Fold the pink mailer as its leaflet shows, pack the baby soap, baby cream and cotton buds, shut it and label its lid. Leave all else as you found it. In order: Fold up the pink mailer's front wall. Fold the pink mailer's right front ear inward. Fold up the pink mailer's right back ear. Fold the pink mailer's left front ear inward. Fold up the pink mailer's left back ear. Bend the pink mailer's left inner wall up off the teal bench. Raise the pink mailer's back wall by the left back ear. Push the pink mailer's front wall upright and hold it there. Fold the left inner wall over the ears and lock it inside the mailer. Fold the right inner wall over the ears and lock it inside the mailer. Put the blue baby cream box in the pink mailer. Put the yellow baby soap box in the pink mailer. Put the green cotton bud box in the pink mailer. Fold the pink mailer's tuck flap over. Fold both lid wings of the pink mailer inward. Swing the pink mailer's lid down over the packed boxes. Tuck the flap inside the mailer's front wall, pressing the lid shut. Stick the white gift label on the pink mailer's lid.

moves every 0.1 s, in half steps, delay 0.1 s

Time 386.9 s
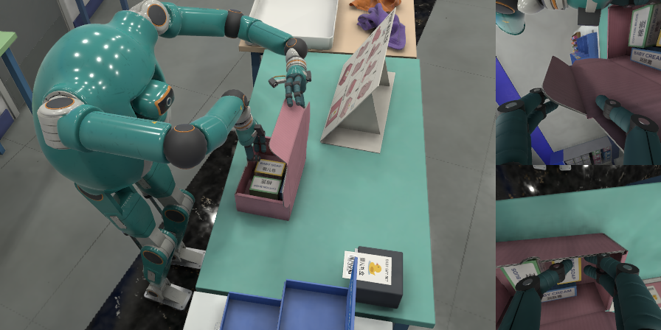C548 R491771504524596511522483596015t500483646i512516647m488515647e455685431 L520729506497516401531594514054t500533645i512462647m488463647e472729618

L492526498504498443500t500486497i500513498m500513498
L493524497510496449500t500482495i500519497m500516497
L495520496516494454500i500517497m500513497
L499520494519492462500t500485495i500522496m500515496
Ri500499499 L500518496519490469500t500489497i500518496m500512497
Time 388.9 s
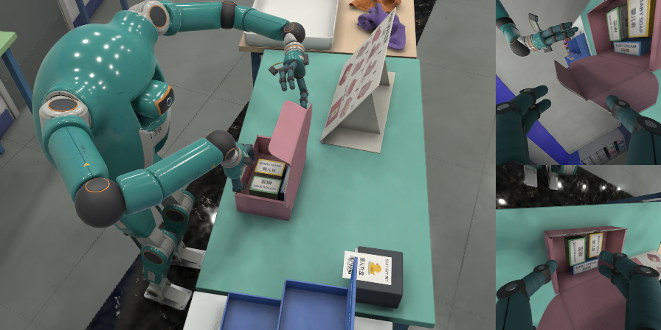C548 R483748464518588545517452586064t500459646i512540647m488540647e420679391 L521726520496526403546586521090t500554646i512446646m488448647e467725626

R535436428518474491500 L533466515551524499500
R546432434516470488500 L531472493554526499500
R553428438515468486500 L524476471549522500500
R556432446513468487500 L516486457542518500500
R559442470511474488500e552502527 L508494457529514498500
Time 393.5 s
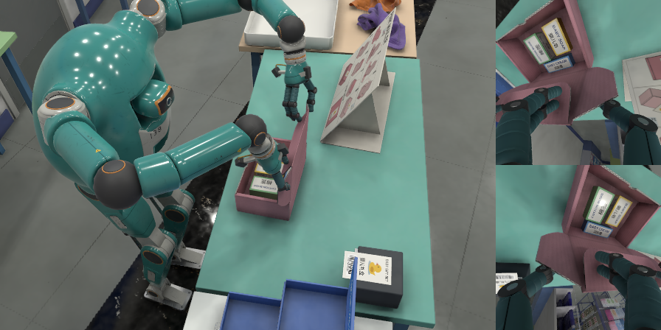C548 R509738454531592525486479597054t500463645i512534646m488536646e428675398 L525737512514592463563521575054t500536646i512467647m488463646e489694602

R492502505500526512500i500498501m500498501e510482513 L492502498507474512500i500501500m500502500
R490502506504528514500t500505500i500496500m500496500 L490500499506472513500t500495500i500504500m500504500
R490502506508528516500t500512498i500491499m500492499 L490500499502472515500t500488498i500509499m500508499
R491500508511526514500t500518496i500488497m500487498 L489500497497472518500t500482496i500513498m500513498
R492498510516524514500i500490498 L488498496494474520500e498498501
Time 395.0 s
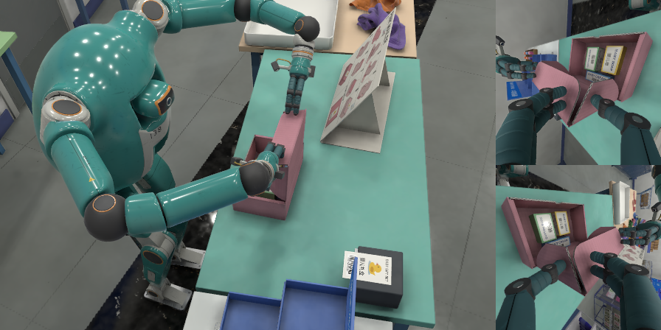C548 R503735460521561576526421556038t500471645i512527646m488527646e420692390 L517733511478561424507579561038t500528645i512473647m488473647e483711611

R503504505527502497500t500496501i500501500e491550496 L500504496477498512500m500499500
R502502503516502499500 L500504496485498507500m500501500
R499502503507500500500 L500504496492500503500
Lt500500501
Rt500501500
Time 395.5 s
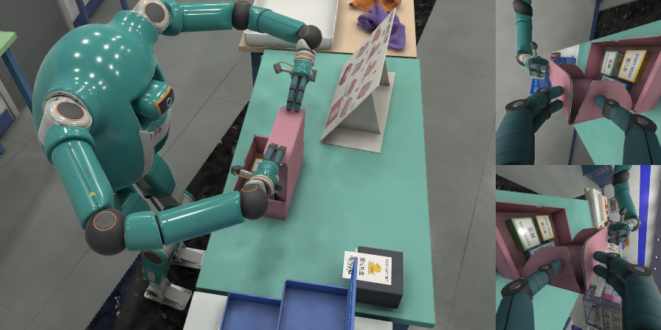C548 R504734460523544587525411538047t500466646i512530647m488530647e418701389 L517733510475543413498589545047t500534645i512470647m488470647e480718612

Rt500502500
Lt500498500
Rt500503499
R501502502503500501500t500502499i500502500m500502500 L499502498501500502500t500500499i500498500m500498500
R502502503506502506500e500520504 L499502498500500507500
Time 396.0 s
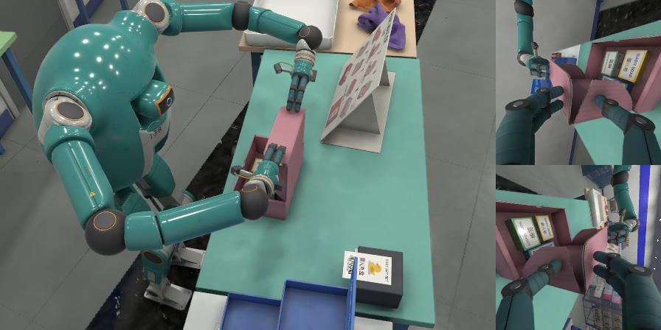C548 R503734460523544587525411538047t500466646i512530647m488530647e418701389 L517733510475543413498589545046t500533646i512470647m488470647e480718612

R502500503512504511500t500497500i500506500m500506500 L501500497498498515500t500504500i500495500m500495500
R506500501520506521500t500496500e504540510 L504500495494496528500t500505501i500494500m500495500
R506500499528508530500t500496500i500505500m500505500e507554515 L508500495492494540500t500505501m500495500
R510504496532508539500t500494500i500506500m500506500e510562520 L513502494494492551500t500508500i500494500m500494500
R514504496533510545500t500494500e514564527 L513504494496490557500
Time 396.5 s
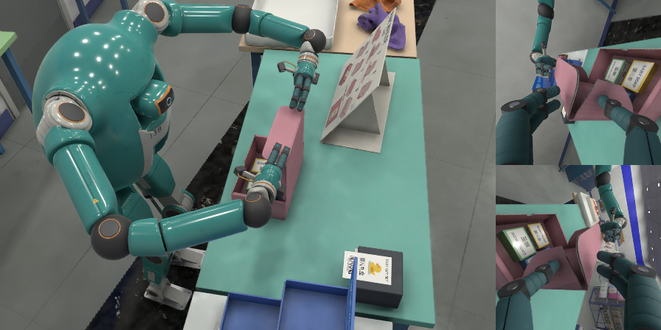C548 R504734460522534592540411523056t500462645i512536647m488536647e418710391 L519732510470534411478589541056t500538646i512465647m488465647e481721610

R514508496532510551500t500492500i500506500m500506500e515564531 L513508494499492559500t500508499i500493500m500493500
R513508494528508549500t500494500i500503500m500503500e513554532 L511510495504494556500i500496500m500496500
R508514497522506543500i500502500e512546530 L507512496505494549500e501520478
R503516501516504537500t500504500i500497500m500497500e508532521 L502512499505496539500t500496501i500503500m500503500e497524483
R498514504510500531500t500505500e504524514 L494514499506500529500t500494501e499514491
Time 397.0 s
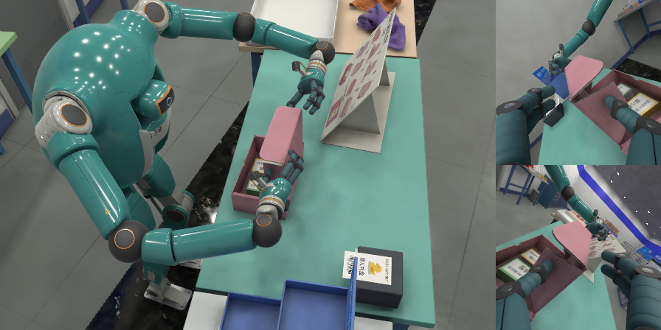C548 R508735459519516597574433497072t500453645i512542647m488542647e421725398 L522733509464517408435566537073t500548645i512458647m488458647e482725604

R492514505506498525500t500505500i500495500m500495500e500520512 L490514499507500522500t500490501i500505500m500505500e499506498
R487516506503498517500t500505500i500495500m500495500 L485516502507502515500t500495500i500505500m500505500e494510501
R482516509t500505500i500495500m500495500 L479516504504502507500t500495500i500505500m500505500e490514506
R471520511497498495500t500505500i500495500m500495500 L470520505500502496500t500495500i500505500m500505500
R464520511492498479500t500505500i500495500m500495500 L463520509494502480500t500495500i500505500m500505500
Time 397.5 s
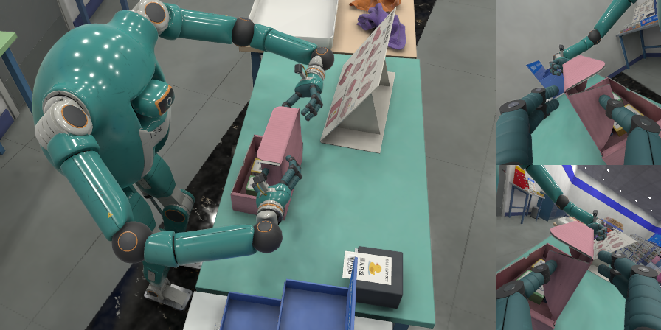C548 R505739460515514598586449494058t500460645i512536647m488536647e421730400 L519737509461515409424551541058t500539646i512464647m488464647e480729603

R456526513488496465500t500505500i500499500 L456524513491504463500t500495500
R450532515485496453500t500505501 L453530515488504451500t500496499i500504499m500503499
R452536514483494447500t500503500i500496499m500497499 L453534515487506445500t500490498i500509498m500507498
R455538511482492445500t500503499i500492499m500497499 L456538513487506445500t500485496i500513497m500511497
R464536511481494451500t500504499i500490499m500495499e457518492 L465536512490506450500t500489498i500512498m500508499e467518530
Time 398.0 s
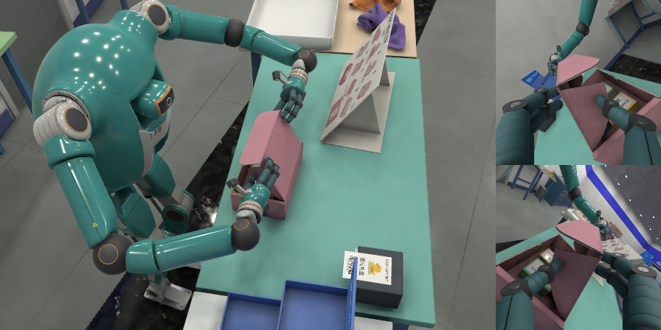C548 R493747463518520596564423504050t500466646i512536647m488531646e408736397 L507745513463521409449577538046t500532645i512467647m488470646e471735613

R472532508483496458500i500492499e464512492 L471532511492506458500t500492499i500511498m500506500e474512526
R480524506488496470500t500504499 L481522507494504468500t500498501i500509499m500502501e479510515
R488516503493496481500t500505499i500494499m500498500 L488514503497502480500t500501501i500505500m500499501e486508508
Rm500498500 L494506501t500502501i500503500m500497501e493504504
R498502501t500504500 L498506501499500498500e498502501
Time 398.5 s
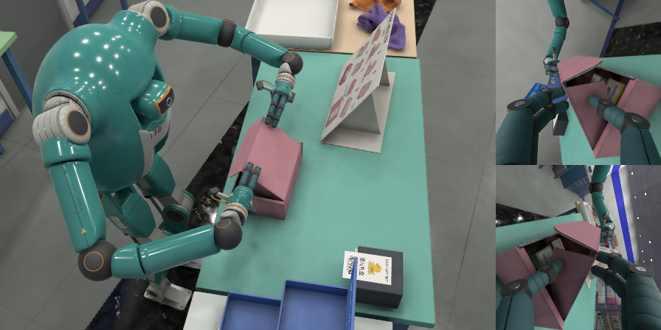C548 R486754465522526594533407518043t500468645i512532646m488526646e400740396 L500752515468527409482592534031t500524644i512474646m488478645e465739619

Lt500502501i500502500
Rt500502500 Lt500501500i500504499
Ri500497500m500501501 L499500498
Rt500501500 Lt500501500i500503499
R499500498498500501500i500498500 L499500498503502501500t500501501
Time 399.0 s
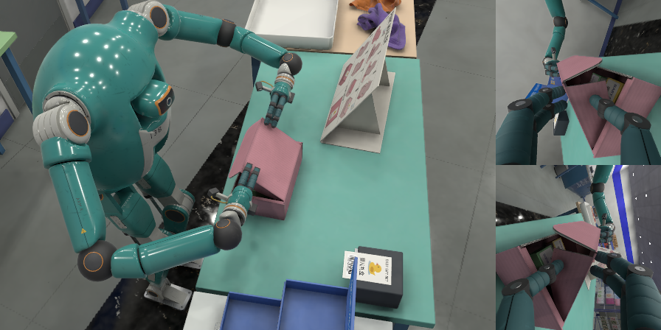C548 R486754465521526594533407518041t500469645i512530646m488525646e399740396 L500752515468527409482593534034t500525644i512474647m488476646e464739619

R498500497493498504500t500501500i500499500m500499499 L498500501507502500500t500503501i500499500m500497501
R495498496486496508500t500499500i500501500m500500499 L496500505514504500500t500506501i500496500m500493501
R492498495477494517500t500498500i500502500m500502500 L494500506527506502500t500507500i500494500m500492500
R490498495473490524500t500499500i500500499m500501500 L493498507535508507500t500507500i500495500m500493500
R489496493475490532500t500499500i500501500m500502500 L491498508538508516500t500506500i500495500
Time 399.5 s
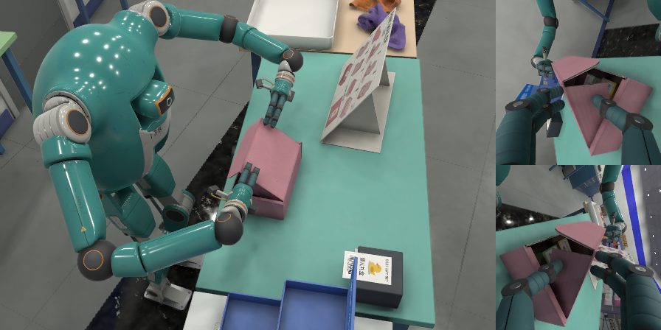C548 R484754464516537591539412529044t500468645i512533647m488526646e402735393 L499753516465538414483587545043t500530645i512470647m488471647e468734620

R490498492483494541500t500495500i500503499m500507500 L493498507536506527500t500505500i500495500m500496500
R492496495495498548500t500494500m500509500 L494496506529502539500i500496500
R493496500507502552500t500494500i500505499m500510500 L493496504521498548500t500503500i500496500m500495500
R494496501515508554500t500498500i500503500m500508500 L494496501515494554500i500498500
R494496501518510555500t500497501i500503501m500509501e516504511 L494496501513490555500t500504500i500497500m500495500e509506480
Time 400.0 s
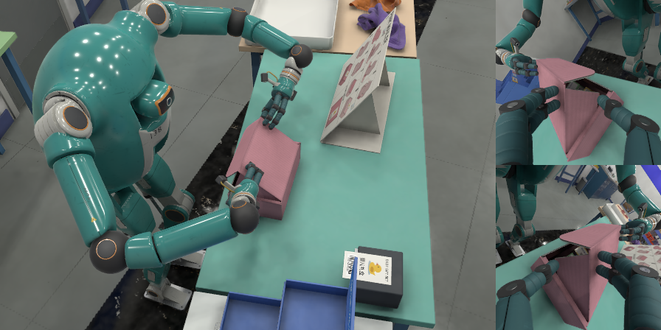C548 R481754463494548588568437539057t500462645i512537646m488535646e412726393 L497752519449547428462562568057t500537645i512463647m488464647e476726614

R494494501518512552500m500505501 L491496501512488554500
R492494503516514549500t500496500i500504500m500503500 L491496501512486549500t500505500i500495500m500494500
R490496504513518544500i500503500 L491496501511482545500
R492496505508522535500t500496500i500504500m500502500 L490498499511478536500t500504500i500496500m500495500
R493496507503526527500t500497500 L489498497511474526500e478494537
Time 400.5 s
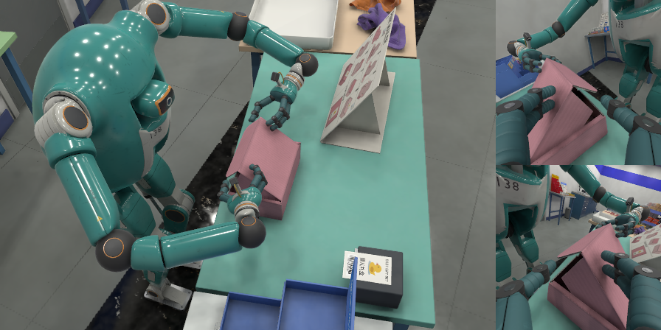C548 R479752464488528595594472520068t500457646i512542647m488544646e413729395 L495750519439528425431528567069t500543645i512458647m488456646e476728613

R493498511497532521500t500499500i500501500m500498500 L490496495512468516500t500501500i500499500m500499500
R494498513491538513500i500499500 L490496492513462506500m500502500
R495500515487540506500t500501500m500499500e444472467 L489498490513460499500t500498500i500501500m500501500
R497500514487538501500t500506500i500495500m500495500e453466470 L491498489513462494500t500493500i500505500m500505500
R499500513488532500500t500513499i500491499m500490500e465470477 L494498490510468494500t500487499i500510499m500510500
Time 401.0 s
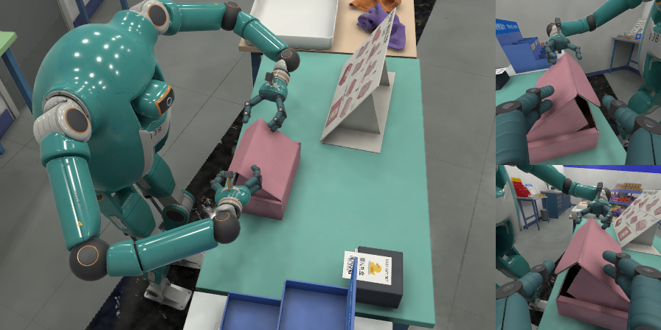C548 R478751467513531594599488490072t500455646i512543647m488546646e400725388 L492749517462531413410512543073t500544645i512456647m488453646e468724625

R498500508493522500500t500516498i500489499m500487499e477476486 L496498493507478496500t500485499i500511499m500512500
R499500506496512500500t500496500i500503500m500498500 L498498497503488498500t500505500i500497500m500502500
Lt500510501
Rt500489500m500504500
R500500500500500500500t500495500
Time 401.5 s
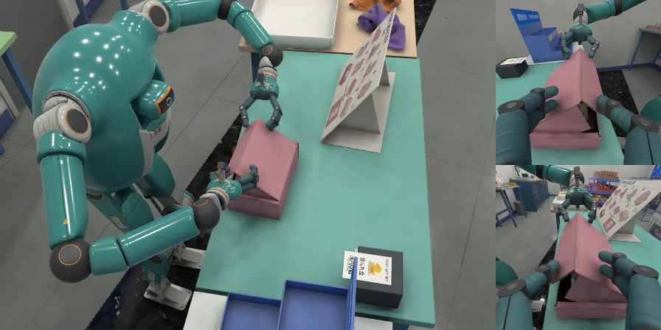C548 R479751469530537588595487473062t500461645i512539647m488540646e394720384 L492749515479537409405513527062t500539645i512461646m488460647e466719631

R500500500t500499500
Ri500499500 L500500500t500499500i500501500m500501500
R500502500499500498500t500501500i500499500m500499500 L500502500499500498500t500499500i500501500m500501500
R498504501500500496500t500502500 L500504500499500494500t500498500
R497508499499502491500t500507500i500495500m500495500 L497506499496502490500t500494500i500505500m500505500
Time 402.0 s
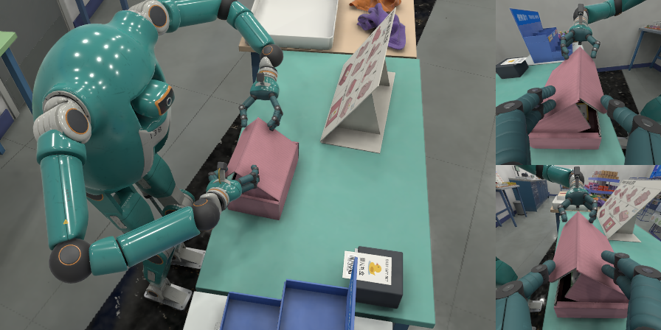C548 R479751469530537588595486473068t500457645i512541647m488543646e394720384 L492749515479537409405513527066t500542646i512459646m488458646e466719631

R496510500497502488500t500511499i500492499m500491500 L497508499494502487500t500489499i500508500m500508500
R497510499496500486500t500515498i500488499m500487499 L498510501494502483500t500485498i500511499m500512499
R499510498497500483500t500513498m500487499 L500510500493502481500t500490498i500507499m500509499
R499510498497500480500t500511498i500490499m500484498 L500510500492500479500i500505499m500509498
R499510498496500479500t500511498i500490498m500482497 L500510500492500479500t500495499i500506499m500510498
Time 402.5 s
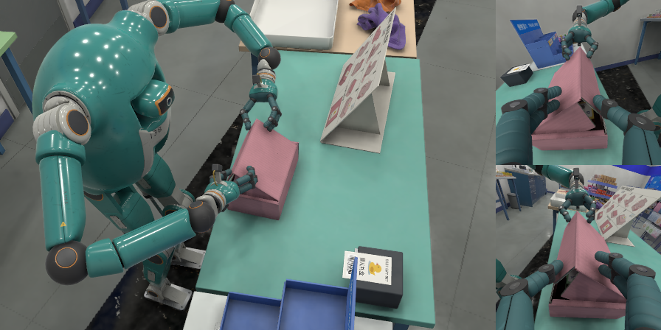C548 R478753469535535587593474473046t500470644i512531646m488537646e391723385 L492751515483535408408528528045t500529644i512469646m488466646e463723632

R500510500496500479500t500506499i500493499m500486498 L500508500492500479500t500493499i500508499m500511498
R500510500497500480500t500504500i500497500 L500510500491500482500t500490498i500509499m500511499e487516501
R497510499498500482500t500500501i500501501m500492499 L500512500492502484500t500494499i500504500m500507500e487516501
R497512499498500485500t500499501m500494499 L498512501493502485500t500496500i500503500m500507500e486520500
R496514500499498487500i500502501m500495500 L497514502495500489500t500499501i500500501m500505500e484522501
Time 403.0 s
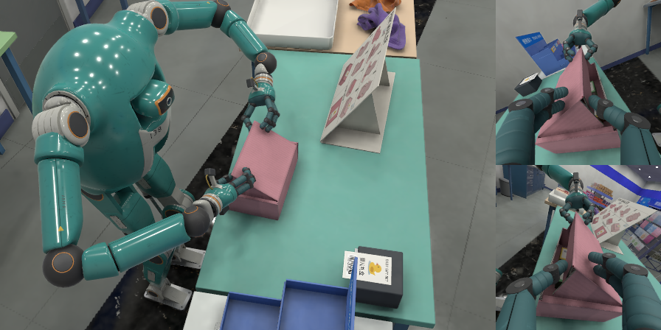C548 R478755469542531586586455474033t500476644i512522645m488529646e386728387 L492754515488530405415547525030t500523643i512478645m488473646e459728632

R496514500499498491500i500501500m500497500 L496514500496500490500t500499500m500503499e487518501
R496514500499500494500t500501500i500499500m500501500 L496514500496500493500i500499500m500500499
R495512503500500496500t500500499i500500499m500502500 L496512500498500497500t500500499i500499499m500498499
R495512503t500499500i500501500m500502500 L496512500t500501499i500498499m500498500
R498508501 L497508499
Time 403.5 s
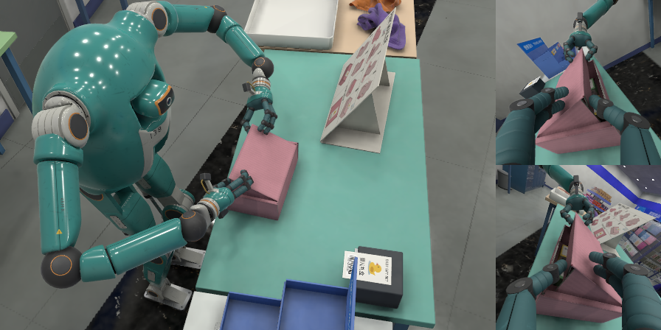C548 R477759469543528586582448476035t500475644i512523645m488531647e383733388 L490757515490527404419554524032t500524644i512478645m488472646e455733633

R500506500t500499500 L500506500i500499500
R500504500i500501500 L500504500
R500504500 Lm500501500
Lt500498500
Lm500502500
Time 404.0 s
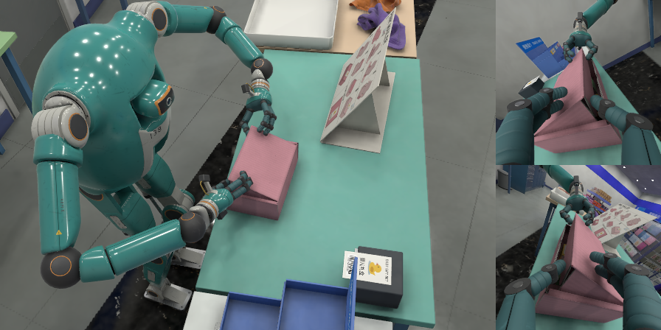C548 R476760469543528586582448476038t500473644i512525645m488533647e383734389 L490759516490527404419554524036t500526644i512476645m488470646e455733633

hold
Rt500500499i500501500m500500499 L500502500501500502500t500499499i500499500m500501500
R500500500500500507500 L500500500503500505500
R497500499500500514500t500494500i500506500m500503499 L497500499506502510500t500502500i500496501m500498500
R496498500501500521500t500492501i500507501m500504500 L496498500511502517500
R493498500500502526500t500490501i500509501m500506500 L494498501514502522500t500507501i500492501m500494500
R491498501500502531500t500492501i500509501m500507500 L492498503516502525500t500509501i500492501m500494500
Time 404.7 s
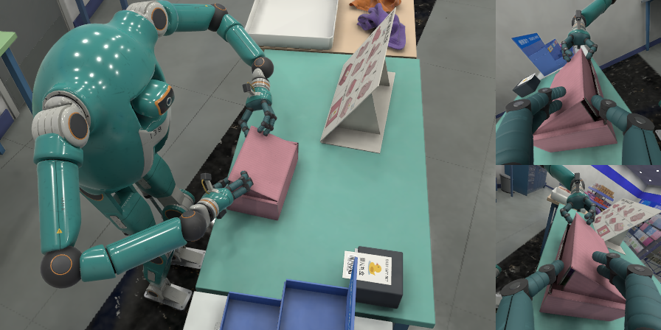C548 R475760469541531586586456475047t500468644i512529646m488536646e384731387 L489758516487531406416547527041t500528644i512473645m488468646e457730633

R491502501502500529500m500506500 L490502504516502525500t500509501i500493501m500494500
R491506501500500523500m500504500 L491506501513502520500t500505501m500496501
R493510500501500516500 L494510501508502514500i500497501
R496514500502500511500m500500501e506494499 L496514500505500508500i500498500
R497514502501500506500 L496514500504500507500
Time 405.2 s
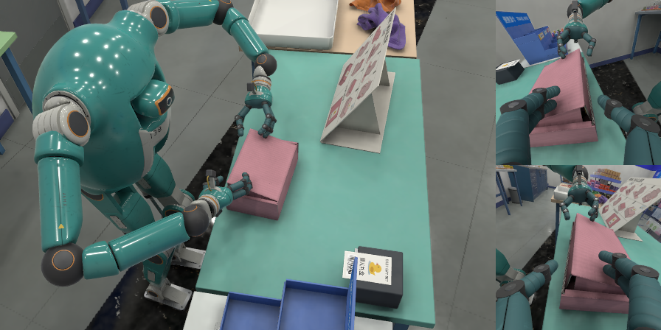C548 R473761470533539586594476475064t500460645i512538647m488545646e388724385 L487760517479539410409526532059t500538645i512465647m488459647e462724632

R498514501500500504500m500498501 L497512499503500505500m500501500
R498512501500500504500m500497500 L497512499501500506500m500502500
R498510501m500497500 L498508501m500503500
R498506501m500496500 L498504501
Rm500496500 L500502500m500503500
